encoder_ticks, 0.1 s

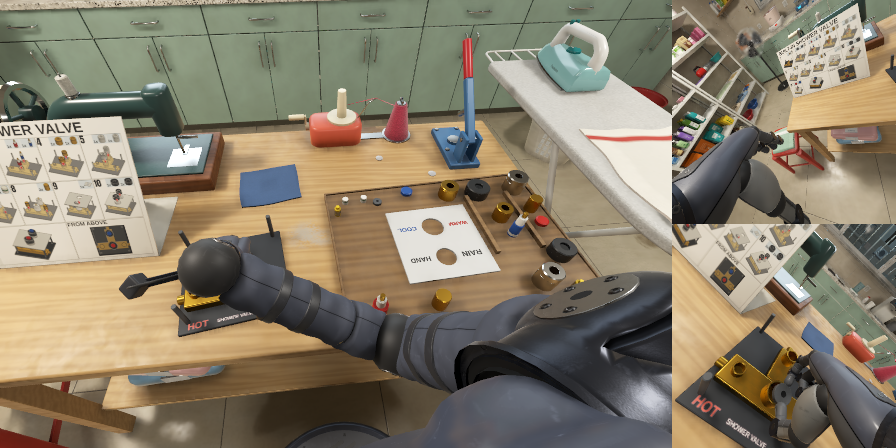R joints 24 0 -44 111 -15 -106 50, 481 -14 67, 0 0 -100, 98 -22 0, 14, tips 17 26 107, 18 66 108, 7 45 64, -10 42 57, -22 41 52. L joints -36 62 85 133 85 -105 23, 291 466 313, 0 0 -100, -98 -18 0, 96, tips 15 12 123, 21 -106 124, 4 -106 125, -13 -107 122, -28 -104 102. Torso joints 647. Base. Head -30 50. Camera 117 -38 594, 56 -32 -77, -50 -87 0
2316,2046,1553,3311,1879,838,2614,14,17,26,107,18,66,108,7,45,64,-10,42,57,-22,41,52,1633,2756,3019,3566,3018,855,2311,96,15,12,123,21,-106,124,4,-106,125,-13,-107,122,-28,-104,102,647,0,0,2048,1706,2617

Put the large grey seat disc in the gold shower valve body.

2313,2051,1557,3289,1882,865,2618,0,17,28,105,18,61,106,7,45,64,-11,42,57,-21,41,53,1634,2756,3018,3566,3018,855,2311,96,15,12,123,21,-106,124,4,-106,125,-13,-107,122,-28,-104,102,647,0,0,2048,1706,2617
